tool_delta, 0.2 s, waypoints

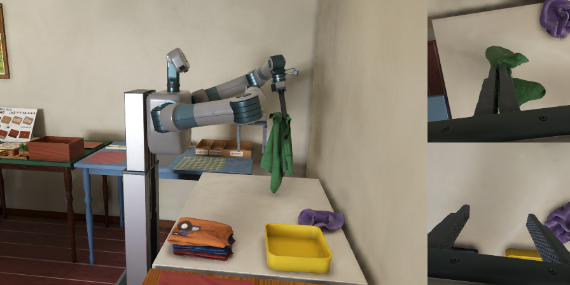R 179 395 1608, 0 100 0, 99 0 -13, 101. L 362 255 1798, 20 98 -2, -12 0 -99, 4. Base. Camera 1472, 0 22 98, 100 -2 0

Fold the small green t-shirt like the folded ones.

R500500455500500501500 L509500456500500500499 B501500500
